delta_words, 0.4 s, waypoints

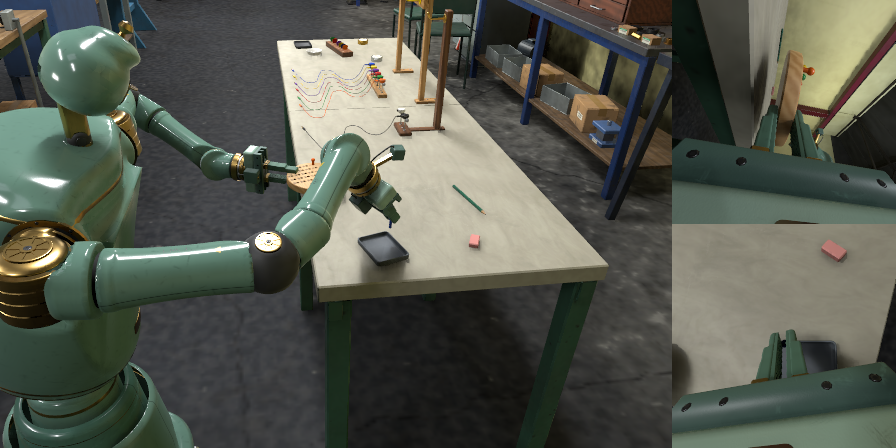R 121 598 995, 48 80 35, 58 1 -81, 7. L -101 628 1233, 97 1 -26, 1 -100 -2, 17. Camera 668, 0 53 85, 100 -1 0

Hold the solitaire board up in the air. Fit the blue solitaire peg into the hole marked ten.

R left 37 up 62 away 55 tipaway 3 cw 5 tipleft 2 close 7 L right 41 up 33 near 62 tipaway 2 cw 2 close 17
